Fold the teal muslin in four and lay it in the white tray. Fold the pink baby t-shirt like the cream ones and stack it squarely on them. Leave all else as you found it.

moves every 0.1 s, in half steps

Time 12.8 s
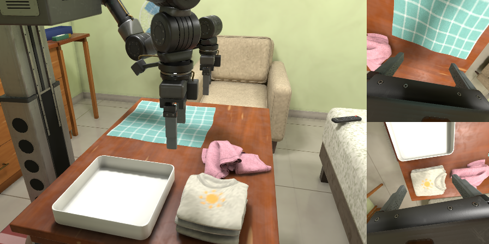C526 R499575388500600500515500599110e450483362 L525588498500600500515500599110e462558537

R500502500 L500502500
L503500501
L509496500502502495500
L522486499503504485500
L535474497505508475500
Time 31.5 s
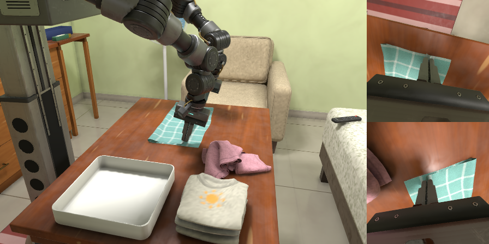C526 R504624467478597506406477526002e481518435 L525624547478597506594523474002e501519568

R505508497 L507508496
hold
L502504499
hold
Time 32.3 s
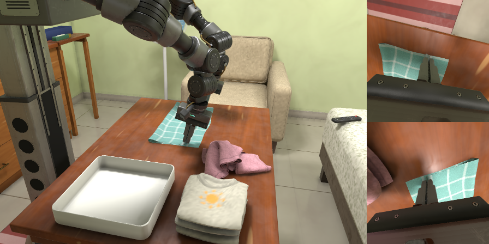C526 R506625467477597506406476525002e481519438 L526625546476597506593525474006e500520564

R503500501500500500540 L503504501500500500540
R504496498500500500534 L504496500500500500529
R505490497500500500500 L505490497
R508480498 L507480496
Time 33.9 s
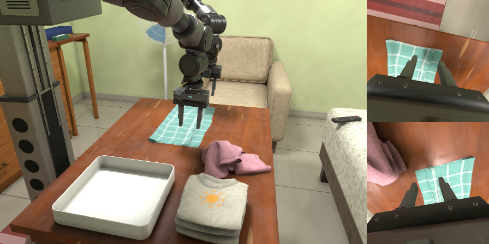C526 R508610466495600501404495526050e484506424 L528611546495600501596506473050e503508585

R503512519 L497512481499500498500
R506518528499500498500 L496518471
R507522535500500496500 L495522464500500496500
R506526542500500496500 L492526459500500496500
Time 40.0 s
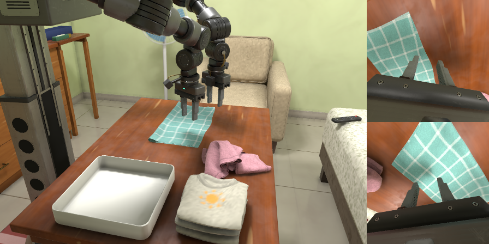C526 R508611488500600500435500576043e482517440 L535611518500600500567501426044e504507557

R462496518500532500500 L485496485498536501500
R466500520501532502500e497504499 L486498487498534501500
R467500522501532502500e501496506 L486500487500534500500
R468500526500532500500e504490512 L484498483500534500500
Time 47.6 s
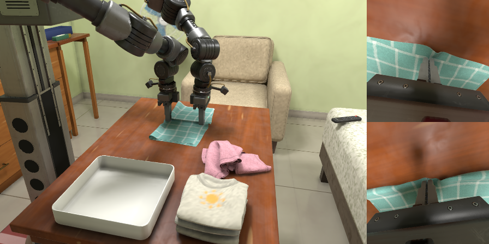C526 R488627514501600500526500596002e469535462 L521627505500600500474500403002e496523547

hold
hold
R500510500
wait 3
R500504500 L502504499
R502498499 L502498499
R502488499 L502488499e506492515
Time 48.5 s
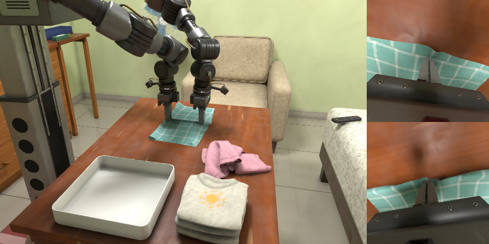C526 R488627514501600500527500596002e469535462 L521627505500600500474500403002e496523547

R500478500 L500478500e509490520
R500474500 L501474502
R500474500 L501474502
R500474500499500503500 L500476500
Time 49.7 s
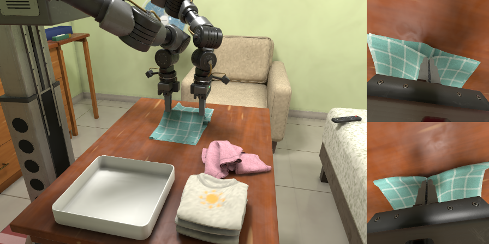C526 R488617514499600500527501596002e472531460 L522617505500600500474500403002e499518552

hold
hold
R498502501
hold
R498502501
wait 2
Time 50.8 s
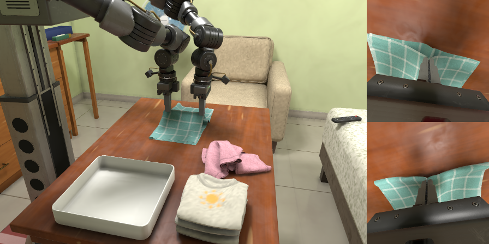C526 R487617514499600500527501596002e472531460 L521617505500600500474500403002e499520553

Le490526512
Le488526511
Le487526509
L500506500
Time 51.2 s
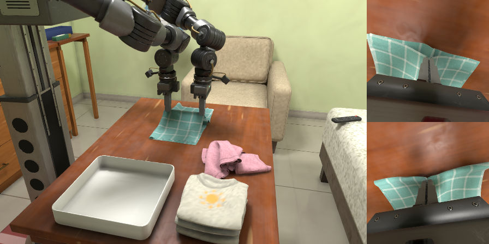C526 R488617514499600500527501596002e472531460 L521617505499600500474500403002e496526554

L500512500
L499518498
L496524497
L495526498
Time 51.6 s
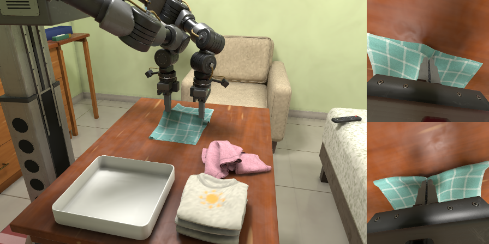C526 R488617514499600500527501596002e472531460 L521620505499600500474500403002e495528553

L495528498499502498500
L495524498
L497520499
L499512498
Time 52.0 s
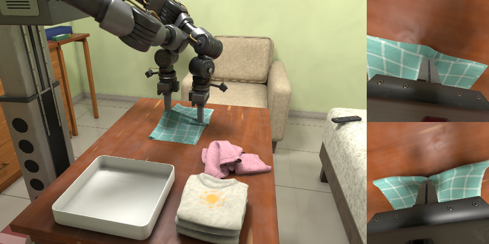C526 R488617514499600500527501596002e472531460 L520625505500600500473500404002e493531552

hold
hold
hold
L503504501500498500522
L503504501500498500540
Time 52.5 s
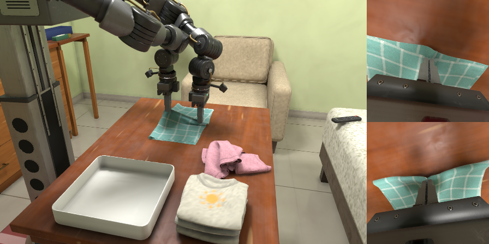C526 R488617514499600500527501596002e472531460 L520625505500600500473500404002e493531552

L502502499
hold
hold
L500502500
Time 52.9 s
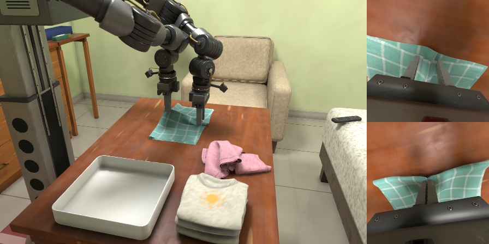C526 R487617514499600500527501596002e472531460 L520625504500600500474500403042e493531552

hold
hold
L504498498
L509496495
L515496494500504500500
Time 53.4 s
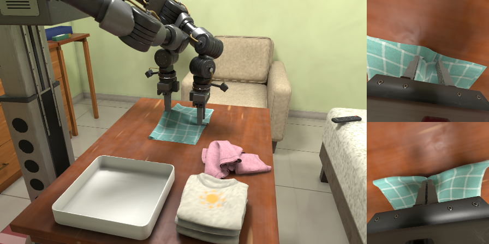C526 R487617514499600500527501596002e472531460 L521624504500600500474500403042e493530552

L519500492500508500500
L520506491500510500500
L518512491500508500500
L512510496500506500500
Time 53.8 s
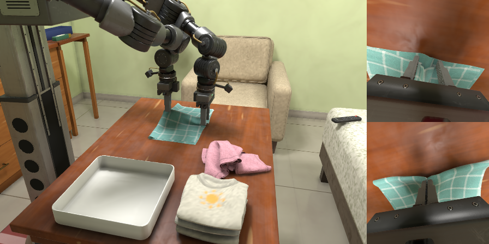C526 R488617514499600500527501596002e472531460 L525625503500600500468500405042e493529546

L505504497
hold
hold
hold
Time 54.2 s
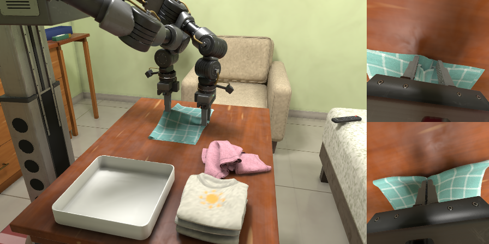C526 R487617514499600500527501596002e472531460 L525625502500600500467500406042e493528545

Le499506507
hold
Le495510507
R500502500 L496506502500498500500
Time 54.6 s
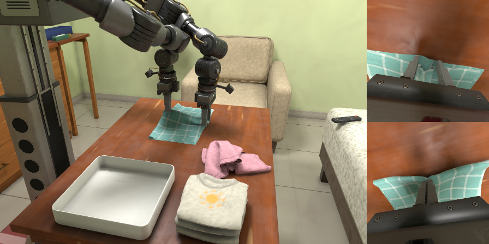C526 R488617514499600500527501596002e472531459 L526625502500600500467500406042e492530546

L493510504500496500500
L490512503500496500500
L489512501500496500500
L491510500500496500500
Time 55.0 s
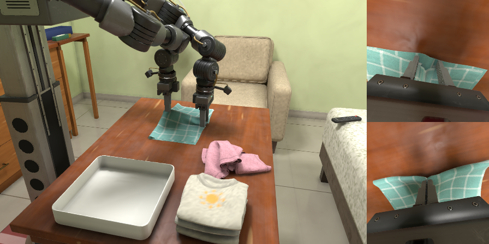C526 R487617514499600500527501596002e472531459 L524626503500600500470500405042e491532547

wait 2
L502502499
hold
L502504499
L500506500
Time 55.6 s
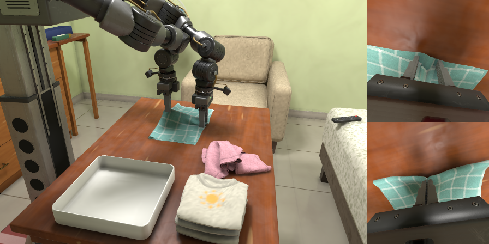C526 R487617514499600500527501596002e472531459 L523627503500600500471500404042e491533548

L500508500
L500508500
L500510500
hold
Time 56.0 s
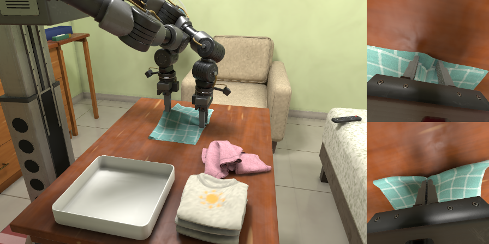C526 R487617514499600500527501596002e472531459 L523627503500600500471500404042e491533547

hold
L500508500
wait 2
L500508500500500500494
hold
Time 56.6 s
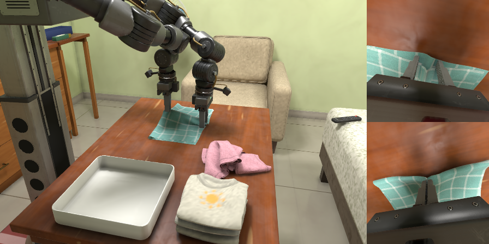C526 R487617514499600500527501596002e472531459 L523627503500600500471500404042e491533547

L500508500500500500494
hold
hold
hold
L500508500500500500493
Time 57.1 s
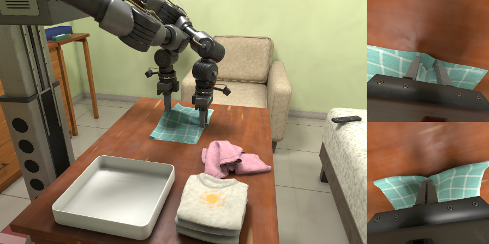C526 R487617514499600500527501596002e472531459 L523627503500600500471500404036e491533547

hold
hold
hold
L500510500500500500494
hold
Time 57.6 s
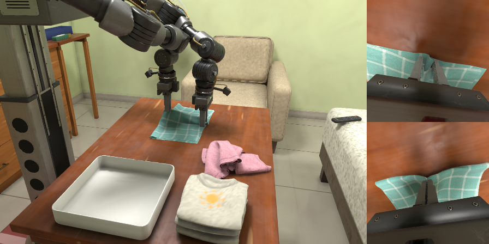C526 R487617514499600500527501596002e472531459 L523627503500600500471500404024e491533547

L500508500
hold
L500508500500500500494
hold
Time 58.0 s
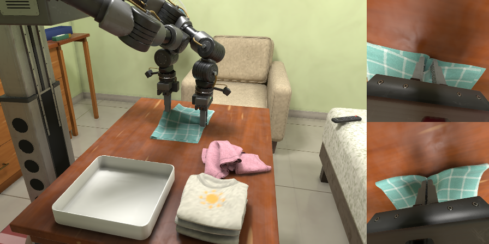C526 R487617514499600500527501596002e472531459 L523627503500600500471500404018e491533547

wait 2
L500510500500500500494
hold
L500508500
hold
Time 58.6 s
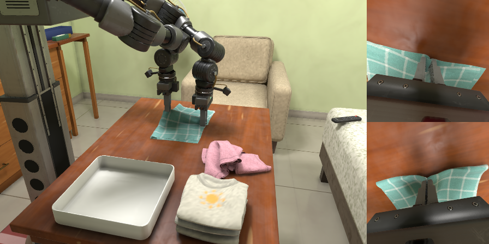C526 R487617514499600500527501596002e472531459 L523627503500600500471500404012e491533547

L501508502500500500494
L500508500500500500494
L500508500500500500495
hold
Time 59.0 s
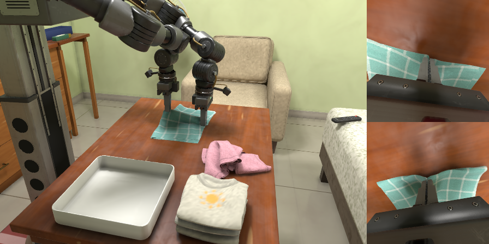C526 R487617514499600500527501596002e472531459 L523627503500600500471500404003e491533547

hold
L500510500
hold
hold
L500508500
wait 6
L500510500
hold
hold
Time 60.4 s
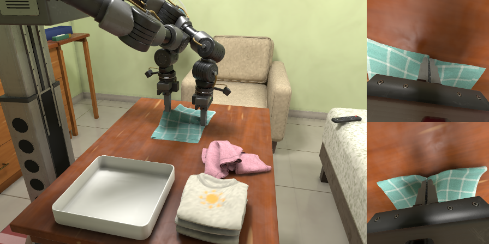C526 R487617514499600500527501596002e472531459 L523627503500600500471500404002e491533547

R501500497504500498500 L500500500504500498500
R500496496508500498500 L500490500506498499500
R500492491511498499500 L501476497510496497500
R499486489512496498500 L500466496514496497500
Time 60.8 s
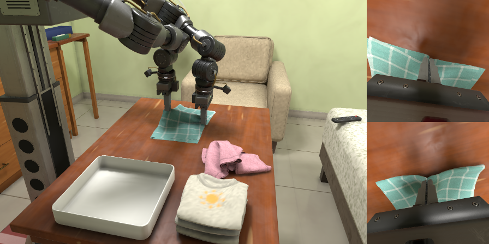C526 R487615513500600504526496596002e473532454 L523625503501600504472504404002e491532546

R498480488513496495500 L500458496514494497500
R497476486513494495500 L500456496514490497500
R499470480512490498500 L501454493512490498500
R499466478511488499500 L501456493511488499500
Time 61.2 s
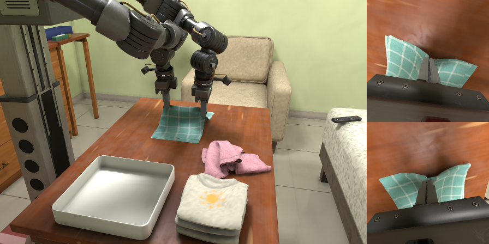C526 R487611511503599513522487597002e474532442 L523616502503599512477513403002e493527541

R499464478508488498500e519470454 L502454492508486498500e517452477
R497462477506488499500e522462461 L501456493506486499500e523440479
R499460476503486501500e524454465 L503458496504486500500e523438483
R501460477503486501500e524448469 L502462495503486501500e518446486
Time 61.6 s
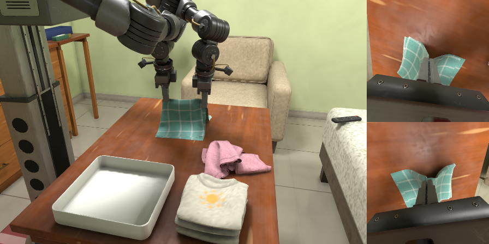C526 R487602506503598519513481597002e477526433 L524606501503598518487518403002e496517537

R505460475500484500500e526438473 L503460494501484502500e515448490
R506462472500484500500e525436475 L506462494500484500500e514452493
R507462471498484501500e523432479 L508462494500484500500e511456499
R508462473497484499500e520432483 L507462492497484499500e513458502
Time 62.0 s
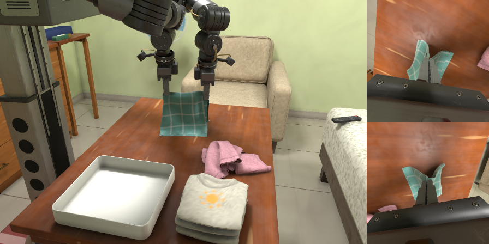C526 R488592499501598519501481598002e482514428 L525597499501598519499519402002e499508535

R510464472496482500500e518436486 L510462493496484500500e513456507
R512464471494482501500e516436487 L511464494496482500500e512456510
R514464470493482499500e516432492 L511464492494482501500e510458510
R515466469493484499500e511438492 L511466492493482499500e511458512
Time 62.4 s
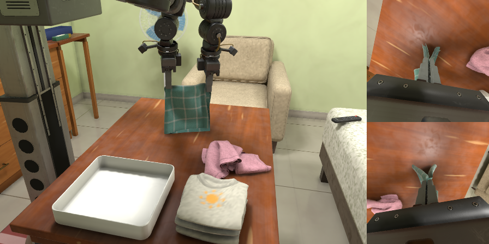C526 R490584493499599515488485598002e485501425 L527588498499599515512515402002e501500536

R518466470493482499500e508446494 L514466493493482499500e509458513
R520468469493482499500e507440496 L516466492492482498500e512458514
R523470470492482498500e506434499 L516470492492482498500e511460512
R523472470492480498500e504440500 L518472495492480498500e508460519
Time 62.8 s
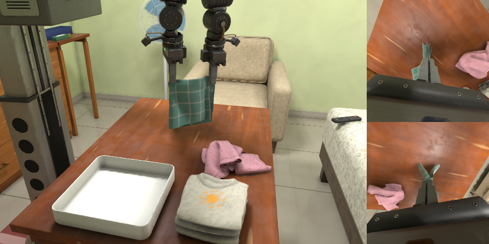C526 R494577487498600510475490596002e487490424 L530581496499600509525509404002e503493539

R525474471490480498500 L520474494490480498500e508462516
R528478472490482498500 L520478494490482498500e507464514
R530478475491482496500e500454504 L520480496492482498500e503466514
R532480474493482495500e499444507 L523480497493482495500e505466513
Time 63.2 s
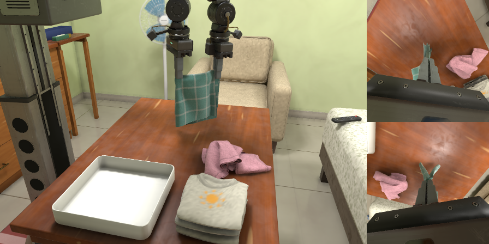C526 R500571481499600503462497592002e487481424 L534576495499600503538503408002e504486541

R533484473491482496500e498450510 L522484495491482496500e505470513
R534484475491480496500 L522484495491482496500
R534486475491480496500 L523486497491480496500
R534486475493482495500 L526486498493480495500
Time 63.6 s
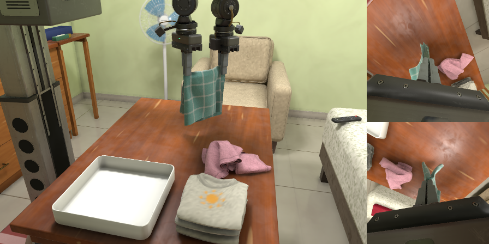C526 R507567475503600497449504586002e487474426 L539572494503600497550496414002e505483544

R533488476493484495500 L523488497494482497500
R529490478494484497500 L519488497494486497500
R523492483495488498500 L514490497494488497500
R517494489496492497500 L512494498496490497500
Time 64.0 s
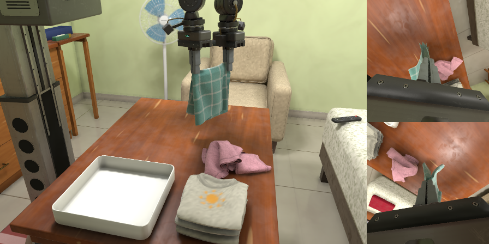C526 R513565471505600493440509580002e487471426 L543569494506600493560490420002e506482546

R509498495496494497500
hold
R500502500500500500500
hold
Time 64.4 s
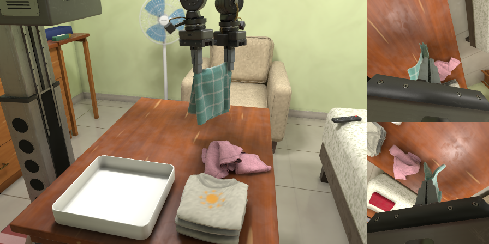C526 R515564470507599492438511578002e487470427 L544569494506599492561490422002e506482546

hold
hold
hold
hold
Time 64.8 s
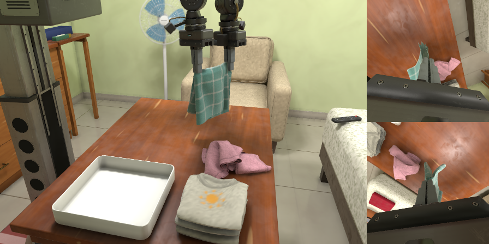C526 R515564470506599492439510578002e487470426 L544569494506599492561490422002e506482546

hold
hold
hold
hold
hold
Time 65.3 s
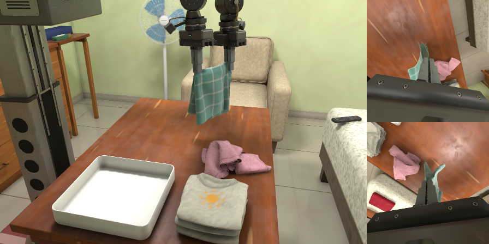C526 R515564470506599492439510578002e487470426 L544569494506599492561490422002e506482546

hold
hold
hold
R493504508501498502500 L493504508
R487508518504498503500 L485506519501498502500
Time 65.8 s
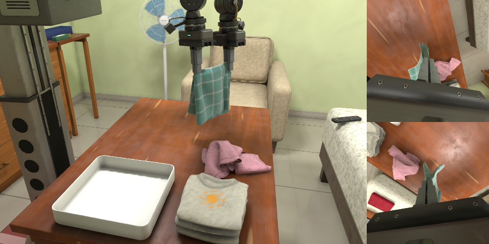C526 R514565471506600493438509578002e487471427 L543569495507600493561490422002e506482547

R482510530504498503500 L478510532502498504500
R478512539505498504500 L474512541503498505500
R472514545507498505500 L469514548506496506500
R469514548508496507500 L465514550506496506500
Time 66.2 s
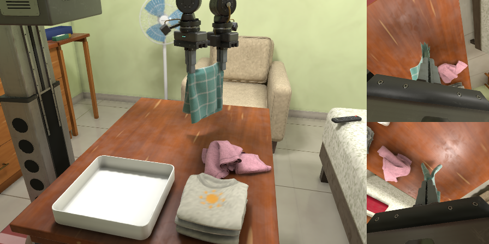C526 R509567478503600496437505577002e487473429 L538571502504600495563494423002e507483555

R467516549508496507500e502506521 L465516550505496504500e504482546
R467516549508496507500e502504526 L465516550506496506500e502480542
R467516549507496505500 L465514553506498506500e502486542
R467516549507498505500 L465516553506498506500
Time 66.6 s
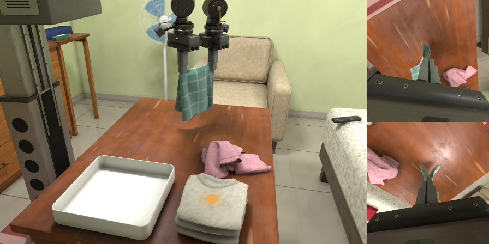C526 R502570490498600502435497576002e488476434 L530574514500600499565499424002e508481565

R469516548506498508500 L465516553506496506500
R469516548506496508500 L465516553506496506500
R467516549508496507500 L466516552506496503500
R469514548507496505500 L465516550506496503500
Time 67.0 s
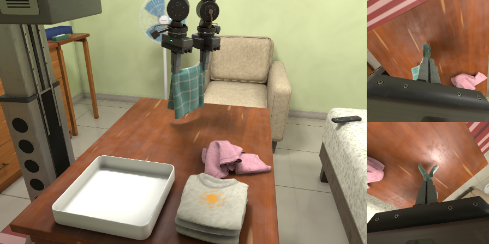C526 R495573500493599507433490574002e488480440 L523577525497600503567504426002e508483574

R467514549507496505500 L465516550506496506500
R467516549508498507500 L464514551506498506500e497480533
R469516548508498507500 L465516553506498506500e496478531
R469516548508496507500 L466514552506496506500e494490535
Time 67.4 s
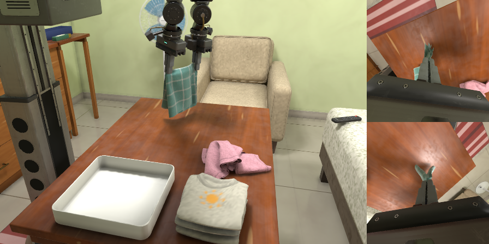C526 R488576510488599512432483572002e488485445 L515580536493600507568510428002e507482581

R469514548507496505500 L465514550506496506500e496500539
R467516549507498505500 L465516550506496506500e496498536
R470516545507498505500 L467516549506498506500
R474512541507496505500 L471512543505498504500
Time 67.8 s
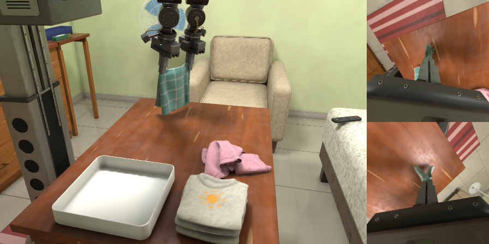C526 R482579520484597517432477569002e487490451 L508583547489599510570515430002e505483589

R478510532 L477510533504498503500
R485508524504498503500 L484508525504498503500
R493506513 L490506515
R497504504
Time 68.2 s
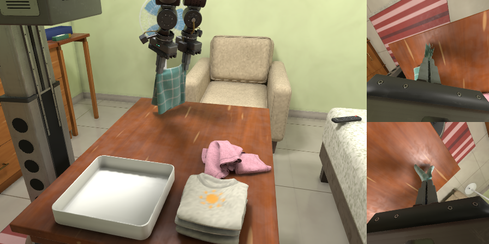C526 R479580525482597518431474568002e486492455 L505584551487598512570517431002e504484593

hold
R499502498
hold
hold
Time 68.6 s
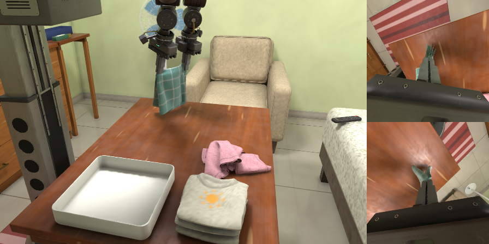C526 R479580525482597519431474568002e486492455 L505584551487598512570517431002e504484593

hold
B500500499
B500500493
B500500484
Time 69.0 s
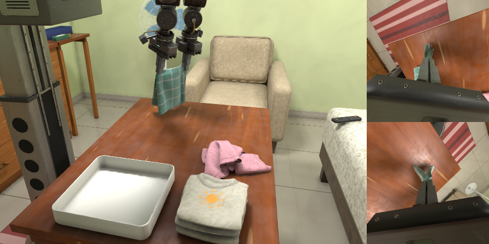C526 R479580524482597519432474569002e486492454 L506584550487599512569517430002e505484592

B500500474
L500502496 B500500464
B500500456
B500500448
